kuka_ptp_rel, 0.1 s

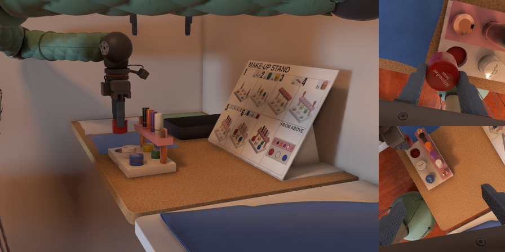R joints 88 30 -71 131 -90 85 -151, 523 72 362, 12 35 -93, 95 -31 0, 108. L joints 49 73 -63 141 73 -91 65, 475 316 105, 0 0 -100, 0 -100 0, 42. Torso joints 682. Base. Camera 203 -849 354, 38 90 -22, 92 -39 0

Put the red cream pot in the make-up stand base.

R: PTP_REL {A1 0.04, A2 -0.04, A3 0.01, A4 0.05, A5 0.01, A6 0.02, A7 0.09}
L: PTP_REL {A1 -0.63, A2 -0.92, A3 -0.55, A4 -0.22, A5 -1.27, A6 0.10, A7 0.57}
L: GRIP(40.6)
SET_base({forward 0.0, left 0.1, turn_left 0.05})
